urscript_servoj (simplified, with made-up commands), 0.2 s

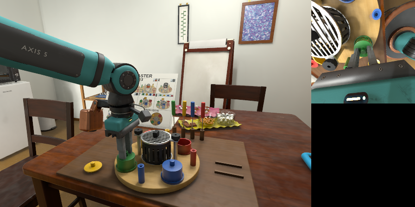R joints 26 -17 129 0 69 -118, 417 -172 79, 0 0 -100, -100 -3 0, 24. Camera 36 -459 359, 87 41 -27, 42 -91 -3
servoj([0.4516, -0.3001, 2.2448, 0.0030, 1.1962, -2.0577])
rq_move(200)

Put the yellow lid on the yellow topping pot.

servoj([0.4520, -0.3044, 2.2366, 0.0032, 1.2087, -2.0580])
